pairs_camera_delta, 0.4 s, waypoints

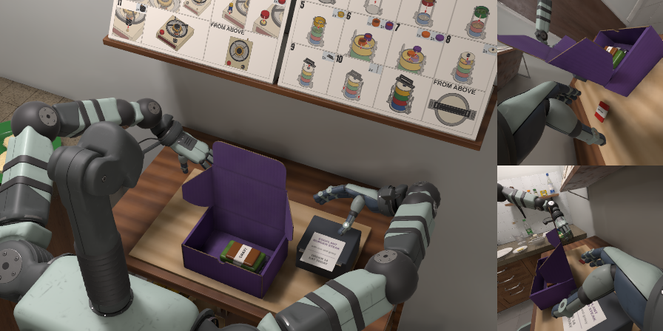R 174 106 1467, -80 60 9, -39 -63 67, 81, tips 13 -15 101, 18 94 102, 3 94 103, -11 94 100. L -112 20 1633, 22 63 74, -89 -18 42, 81, tips 13 8 104, 18 -86 105, 3 -87 105, -11 -87 102. Base. Camera 1286, -1 -72 -69

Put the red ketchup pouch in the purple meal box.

R: position x=+1 y=+0 z=+0 thumb thumb_x=+0 thumb_y=+0 thumb_z=+0 middle middle_x=+0 middle_y=-1 middle_z=+0 ring ring_x=+0 ring_y=+0 ring_z=+0 | L: position x=+91 y=+62 z=+74 rotation rx=+4.8 ry=-4.2 rz=+6.2 thumb thumb_x=+0 thumb_y=+0 thumb_z=+1 index index_x=+0 index_y=+0 index_z=+0 middle middle_x=+0 middle_y=+0 middle_z=+0 ring ring_x=+0 ring_y=+0 ring_z=+0 | base forward=+0 left=+0 turn_left=+0.0
